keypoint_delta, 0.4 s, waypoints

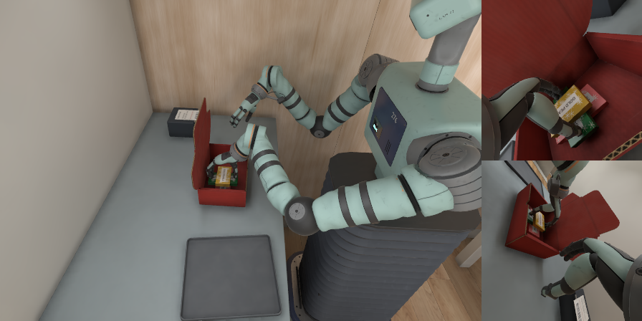R 12 595 906, -34 94 3, -63 -21 -75, 65, tips 13 0 104, 18 78 105, 3 78 105. L -46 677 700, 0 100 0, 100 0 -6, 66, tips 13 0 104, 18 -79 106, 4 -79 105. Base. Camera 720, 1 66 75, 100 -2 0

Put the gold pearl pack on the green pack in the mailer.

R493469490492498476506499513t500511500i500489500m500490500 L499468498464499503539500498t501472497i500519500m500513500 B500500500
